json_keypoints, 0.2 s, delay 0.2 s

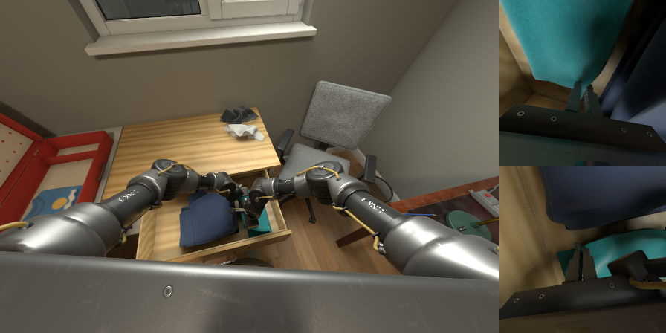R 377 30 59, -5 16 -98, 96 28 0, 4. L 539 79 34, 40 -7 -91, -21 96 -17, 9. Base. Head 3 54. Camera 123 4 892, 58 3 -81, 5 -100 0
{"right": {"points": [383.7, 10.5, 176.7, 365.8, 26.8, 58.6, 389.0, 33.7, 58.5]}, "left": {"points": [490.8, 88.0, 144.0, 535.6, 93.1, 31.8, 541.7, 65.1, 36.7]}, "base": [0.0, 0.0, 0.000], "head": [0.052, 0.948]}

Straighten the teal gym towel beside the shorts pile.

{"right": {"points": [383.8, 10.4, 176.7, 367.8, 27.3, 58.5, 387.0, 33.0, 58.4]}, "left": {"points": [489.1, 93.6, 137.6, 532.3, 105.8, 24.2, 541.6, 63.3, 31.7]}, "head": [0.049, 0.950]}
